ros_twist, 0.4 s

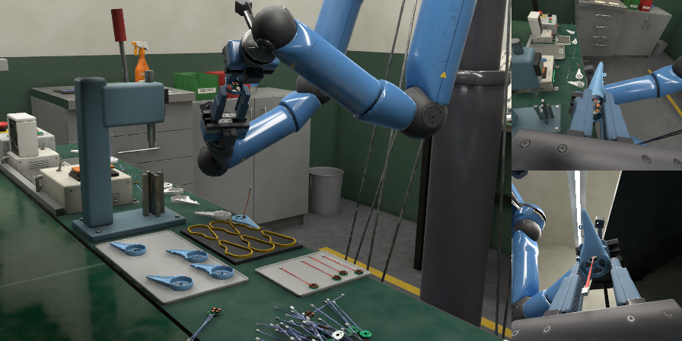R 438 -8 289, -6 64 76, 100 7 2, 39. L 436 1 327, 6 -90 -42, -100 -5 -3, 15. Base. Camera 740 1178 426, -28 -93 -24, -96 28 1

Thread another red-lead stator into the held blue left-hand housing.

right_twist: {linear: {x: 0.000, y: 0.000, z: 0.000}, angular: {x: 0.00, y: 0.00, z: 0.00}}
right_gripper: {position: 0.000}
left_twist: {linear: {x: 0.001, y: 0.001, z: -0.006}, angular: {x: 0.00, y: 0.00, z: 0.00}}
left_gripper: {position: 0.006}
cmd_vel: {linear: {x: 0.000, y: 0.000}, angular: {z: 0.000}}
